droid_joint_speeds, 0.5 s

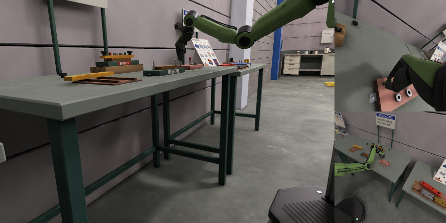R joints 42 41 68 -95 54, 553 -578 922, -1 0 -100, 21 -98 -1, 1, tips 15 34 125, 16 58 126, 6 43 74, -10 40 66. Torso joints 646. Base. Camera 827 725 944, -14 -96 -24, -99 15 -2

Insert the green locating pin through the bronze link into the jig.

[0.02, 0.01, 0.01, -0.03, -0.02, 1.00, 0.004, 0.038, -0.012, 0.006, -0.033, -0.016, 0.000, 0.000, -0.011, 0.000, 0.000, -0.010, 0.000, 0.000, 0.000, 0.000]
